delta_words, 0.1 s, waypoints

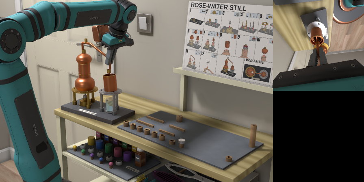R -111 358 1569, -27 93 23, -60 2 -80, 8. Camera 598, 0 29 96, 100 0 0

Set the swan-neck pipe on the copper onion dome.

R left 2 down 29 away 1 tipnear 1 close 8
